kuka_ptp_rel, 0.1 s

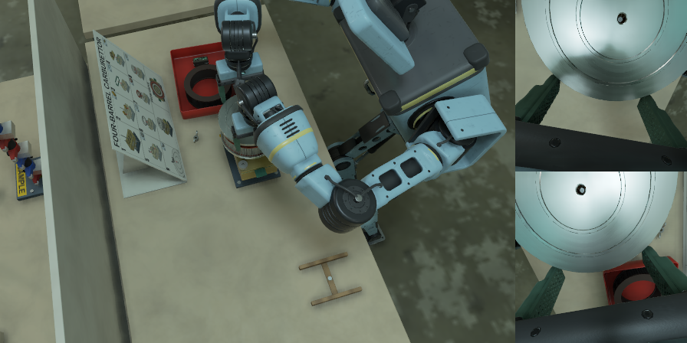R joints 129 25 -80 97 -78 100 -15, 489 -81 230, 0 5 -100, 100 -1 0, 92. L joints 128 24 -79 96 101 -101 -17, 491 75 226, -1 -5 -100, -100 2 1, 92. Torso joints 375. Base. Camera 664 686 1236, -13 -46 -88, -96 28 -1

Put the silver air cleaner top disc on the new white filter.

R: GRIP(90.1)
L: PTP_REL {A1 0.00, A2 -0.05, A3 -0.01, A4 -0.10, A5 -0.01, A6 -0.01, A7 -0.05}
L: GRIP(90.3)
